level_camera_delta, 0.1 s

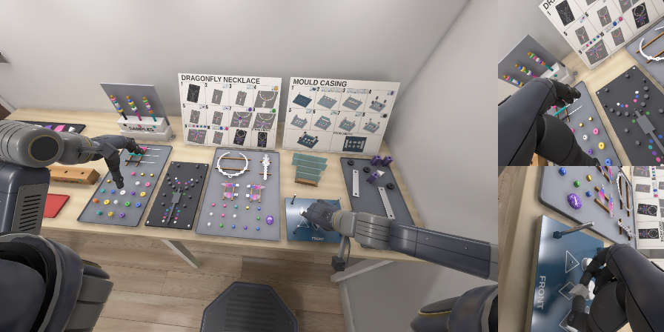R 231 633 245, 28 93 22, -80 10 59, 7, tips 18 31 106, 18 61 108, 7 45 64, -10 43 57, -22 42 51. L -333 433 328, 0 100 0, -9 0 -100, 96, tips 15 12 123, 21 -106 124, 4 -106 125, -13 -107 122, -28 -104 102. Base. Camera 663, 0 80 61, 100 0 0

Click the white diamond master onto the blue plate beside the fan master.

R500509501501498500493t500503498i501496498m500500499r500500499l500500500 L500500500 B500500500
